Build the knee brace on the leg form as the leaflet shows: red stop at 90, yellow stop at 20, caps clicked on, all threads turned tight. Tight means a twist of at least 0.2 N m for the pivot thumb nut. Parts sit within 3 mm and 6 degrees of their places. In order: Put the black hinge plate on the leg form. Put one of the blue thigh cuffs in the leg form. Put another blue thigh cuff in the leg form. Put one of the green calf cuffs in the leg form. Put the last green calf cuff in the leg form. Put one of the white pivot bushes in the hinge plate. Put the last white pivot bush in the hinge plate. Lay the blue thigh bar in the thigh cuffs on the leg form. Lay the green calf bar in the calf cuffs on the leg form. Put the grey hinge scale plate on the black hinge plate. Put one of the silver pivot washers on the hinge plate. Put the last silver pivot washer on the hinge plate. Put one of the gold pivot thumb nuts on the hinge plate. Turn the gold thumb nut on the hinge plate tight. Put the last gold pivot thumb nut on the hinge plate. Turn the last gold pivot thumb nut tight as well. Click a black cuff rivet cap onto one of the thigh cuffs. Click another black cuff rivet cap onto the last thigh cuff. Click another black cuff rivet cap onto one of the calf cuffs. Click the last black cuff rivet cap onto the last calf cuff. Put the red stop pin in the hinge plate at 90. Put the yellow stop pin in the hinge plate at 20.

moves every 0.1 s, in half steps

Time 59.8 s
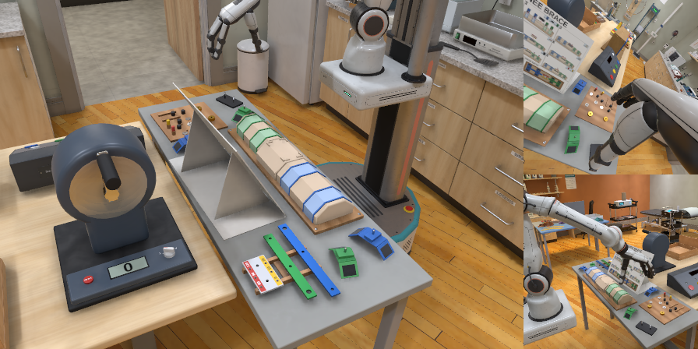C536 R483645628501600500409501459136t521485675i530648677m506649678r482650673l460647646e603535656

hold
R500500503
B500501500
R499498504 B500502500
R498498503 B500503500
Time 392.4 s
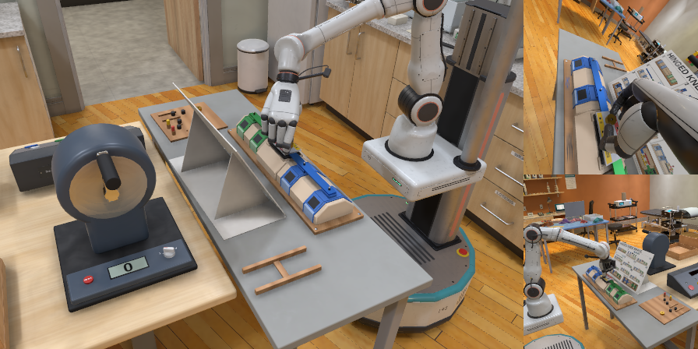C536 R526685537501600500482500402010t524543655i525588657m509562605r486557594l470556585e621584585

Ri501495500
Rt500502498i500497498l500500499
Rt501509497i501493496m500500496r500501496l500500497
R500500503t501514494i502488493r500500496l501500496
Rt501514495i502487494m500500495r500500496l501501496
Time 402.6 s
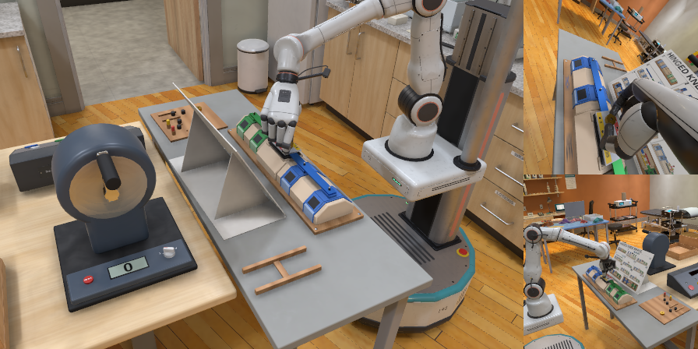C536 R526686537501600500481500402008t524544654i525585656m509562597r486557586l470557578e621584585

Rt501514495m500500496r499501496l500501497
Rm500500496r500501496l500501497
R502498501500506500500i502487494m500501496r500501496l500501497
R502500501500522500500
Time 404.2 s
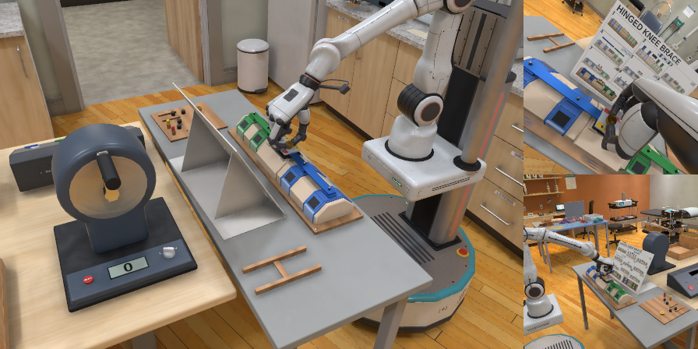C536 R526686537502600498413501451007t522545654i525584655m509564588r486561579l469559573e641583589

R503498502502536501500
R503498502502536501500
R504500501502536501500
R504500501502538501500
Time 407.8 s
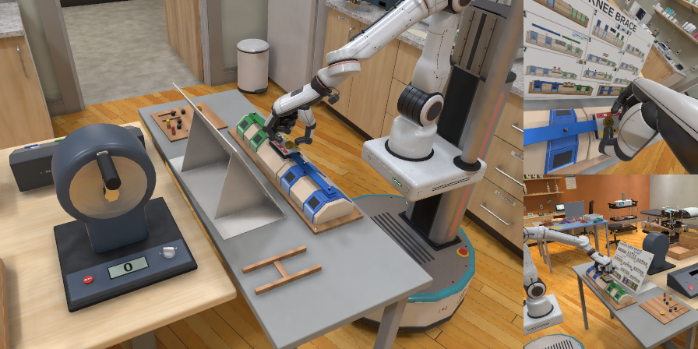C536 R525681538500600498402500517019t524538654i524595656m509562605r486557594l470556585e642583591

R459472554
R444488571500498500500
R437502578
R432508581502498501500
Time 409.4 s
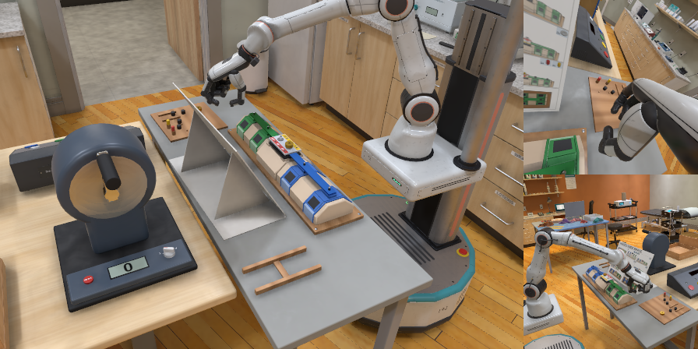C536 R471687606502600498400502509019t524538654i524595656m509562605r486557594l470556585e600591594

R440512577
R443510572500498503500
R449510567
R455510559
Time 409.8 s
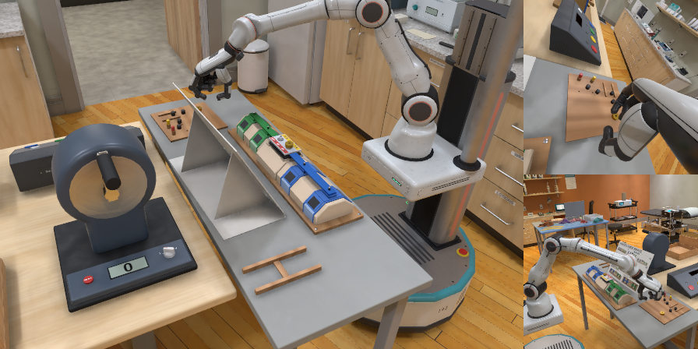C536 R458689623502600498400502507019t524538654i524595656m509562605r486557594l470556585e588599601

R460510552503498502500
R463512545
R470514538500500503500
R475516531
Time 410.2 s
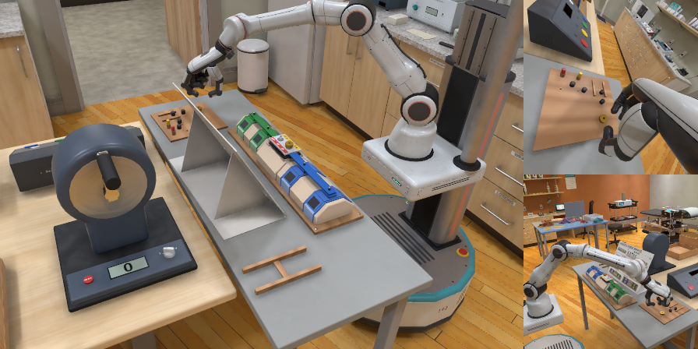C536 R450692633502600499400502506019t524538654i524595656m509562605r486557594l470556585e579607607

R482516522
R491518513
R498516506
R502510501
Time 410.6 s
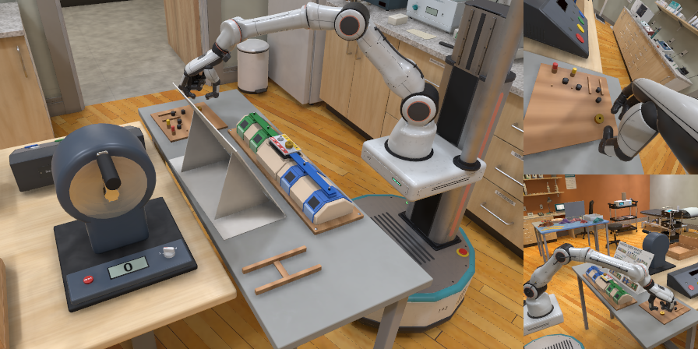C536 R447696637501600499400501506019t524538654i524595656m509562605r486557594l470556585e576611609

R501506498
hold
hold
hold
hold
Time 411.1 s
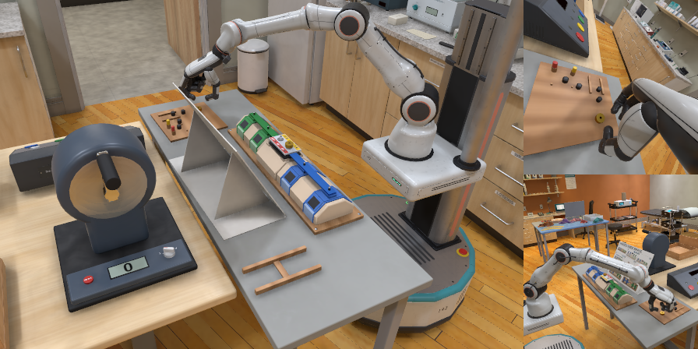C536 R447698637501600499400501506019t524538654i524595656m509562605r486557594l470556585e576611609

hold
hold
hold
hold
hold
hold
R504496498
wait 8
R497508490500498500500
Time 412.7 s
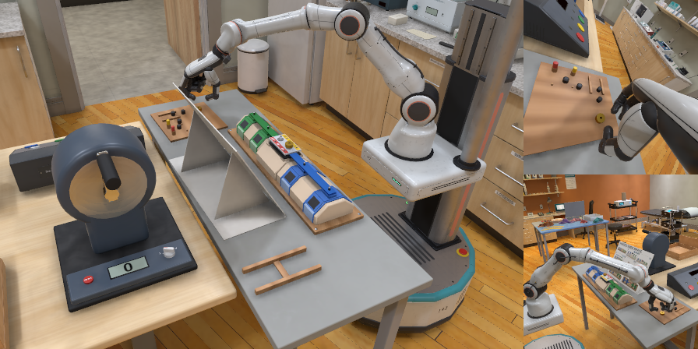C536 R447698636501600499400501506019t524538654i524595656m509562605r486557594l470556585e576611609

R492520484
R492528484
R495524489
R500520493
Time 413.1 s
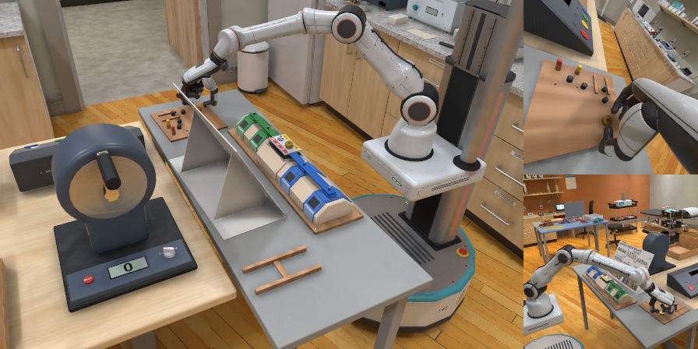C536 R445704634501600499400501505019t524538654i524595656m509562605r486557594l470556585e574613608

R501518496
R501512498
R501506498
R503500500
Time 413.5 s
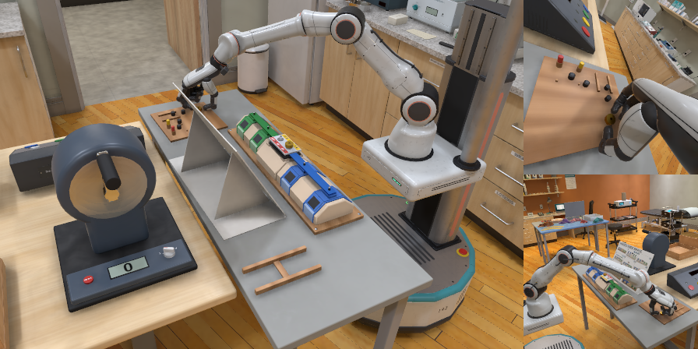C536 R445707633501600499400501505019t524538654i524595656m509562605r486557594l470556585e573614608

hold
hold
hold
Rt500506500i500495500
hold
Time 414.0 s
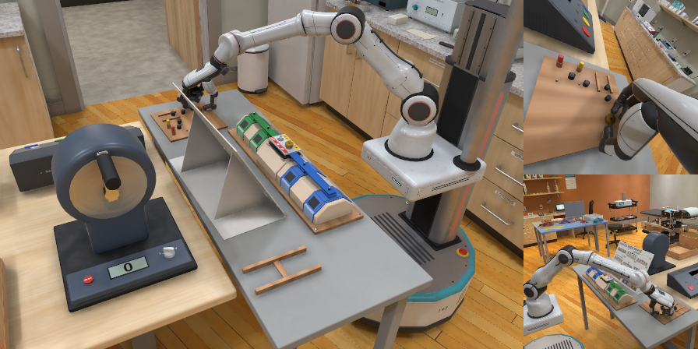C536 R445707633501600499400501505015t524541654i524592656m509562605r486557594l470556585e573614608

Ri501495500
Ri501495500
Ri501495500
Rt500497501i500499500
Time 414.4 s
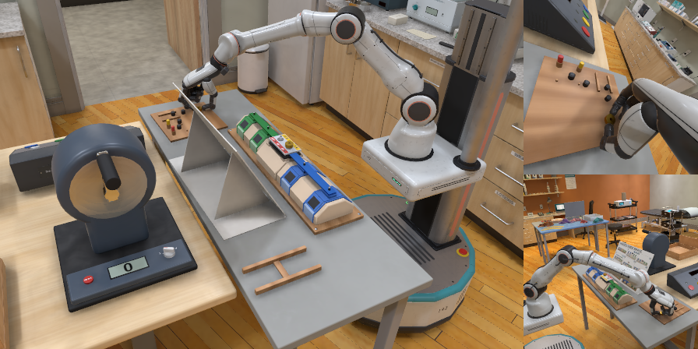C536 R445707633501600499400501505010t524543654i525587657m509562605r486557594l470556585e573614608

Rt500500499i500499499m500500499r500500499l501500499
Rt500503498i500497498m500499495r500500496l501500496
R501494498t500503499
R501488498t501504499i501495498m500500495r500500496l501501496
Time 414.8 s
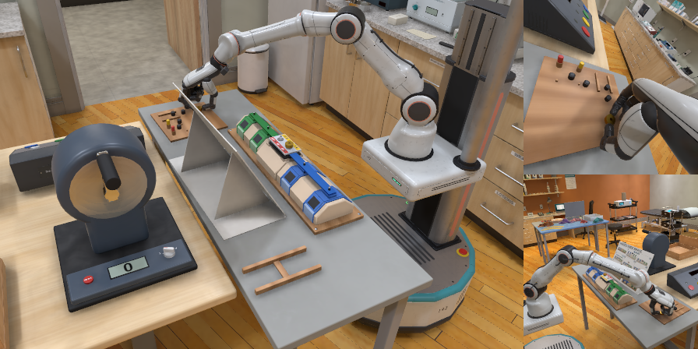C536 R445707633501600499400501506010t524543654i525587656m509561601r486557591l470556581e573614608

R503482500m500500495r500500496l501501496
R503478500r500500496
R503480500t500504499i500496499m500500496r500501496l500501497
R501488498m500500496r500501496l500501497
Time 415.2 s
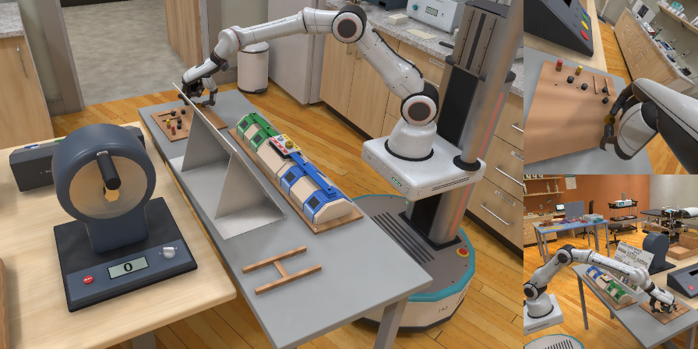C536 R445703633501600499400501506009t525543654i525586656m509561595r486557586l470557577e574613608

Rm500500496r500501496l500501497
Rm500501496r499501496l500501497
R503498500
Rm500502498r499502498l500501498
hold
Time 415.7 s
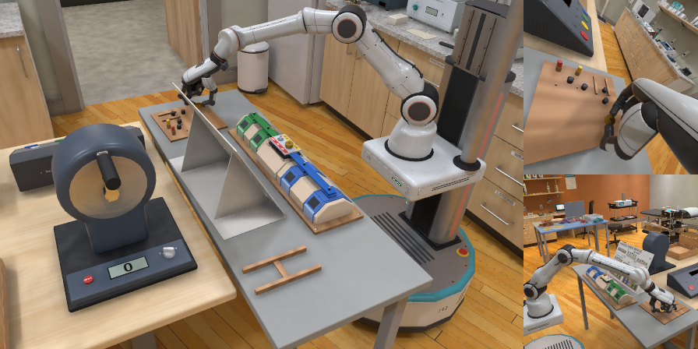C536 R445703633501600499400501505010t524543654i525586656m509563590r486559580l469559572e574613608

hold
R509484487r500502499
R518470471500498500500
R531464451500490500500
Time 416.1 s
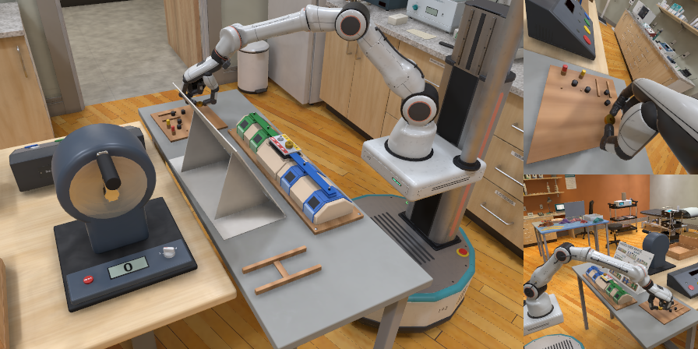C536 R447699629501600499400501504010t524543654i525586656m509564589r486561579l469559572e576610606

R542472434500480500500
R552476421500474500500
R555476414500472500500
R558474409498470499500
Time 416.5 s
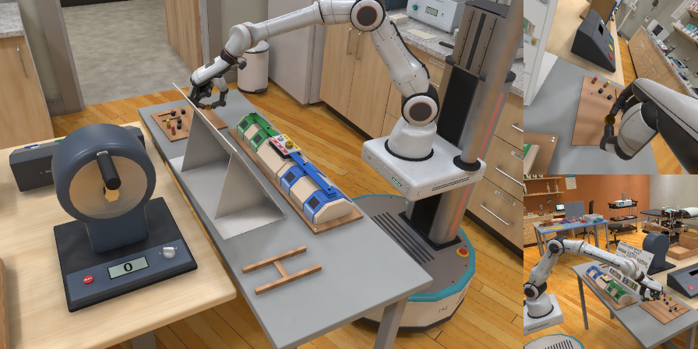C536 R458694612500600500401500485010t524543654i525586656m509564589r486561579l469559572e585601601

R561476408498468499500
R561476411498468499500
R564476411498468499500
R567476413498468496500
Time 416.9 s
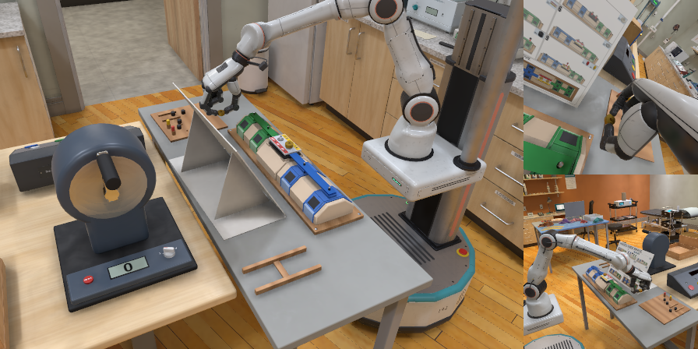C536 R471689592499600501408499462010t524543654i525586656m509564589r486561579l469559572e596593595

R571478415498468496500
R576476422498468496500
R579476424497468498500
R581476428497470498500
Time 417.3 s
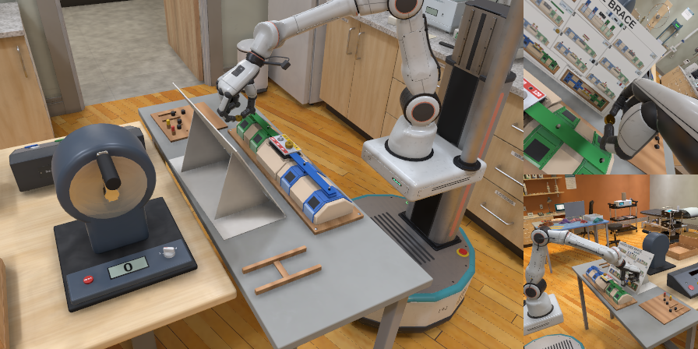C536 R487685575499600500419500441010t524543654i525586656m509564589r486561579l469559572e608588591

R582478431498470496500
R577480437500470497500
R572482441500472497500
R567482445498476496500
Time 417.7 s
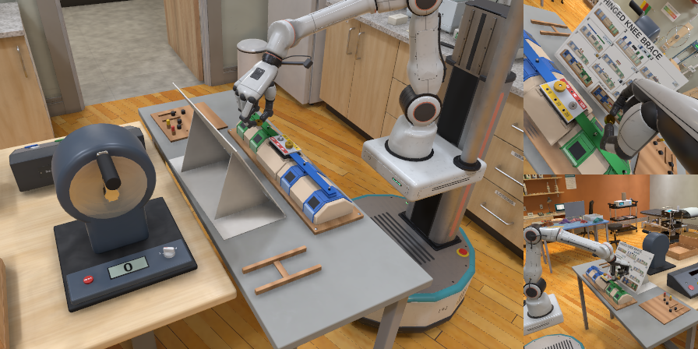C536 R504681562499600501433500426010t524543654i525586656m509564589r486561579l469559572e619584588

R561484453498478496500
R552488458498480496500
R547492462498484496500
R538494468500488497500
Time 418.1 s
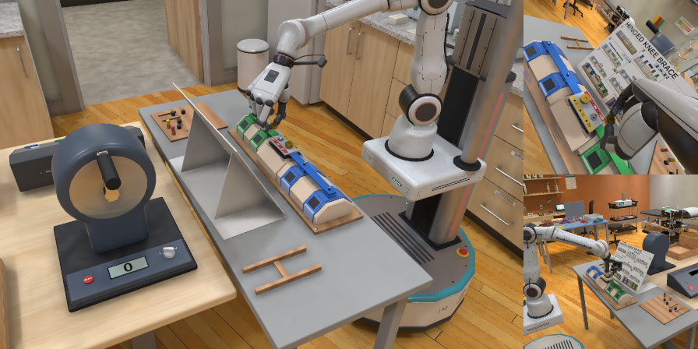C536 R515679553500600501443501418010t524543654i525586656m509564589r486561579l469559572e627583587

R533498474498492499500
R526502481
R519506487
R509508491
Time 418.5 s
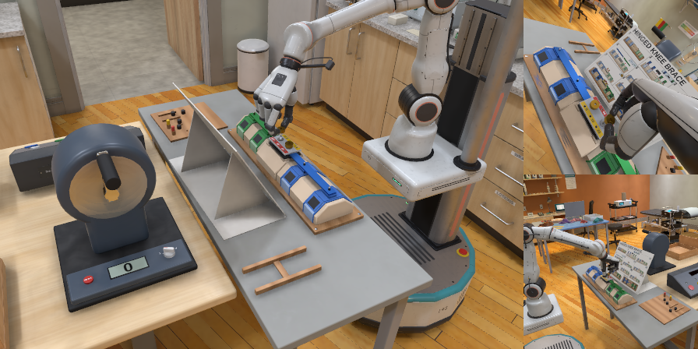C536 R520679549500600500445500416010t524543654i525586656m509564589r486561579l469559572e631583587

R501506498
R502504501
R502500501
hold
hold
